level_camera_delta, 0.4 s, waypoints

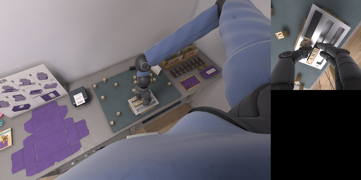R 48 836 382, 0 100 -3, 78 -2 -62, 17, tips 0 -21 176, 15 13 176, -15 23 178. Head -19 60. Camera 897, 0 87 49, 100 0 0

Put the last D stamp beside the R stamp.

R500494500500500500504t500496501m500499500 E500499
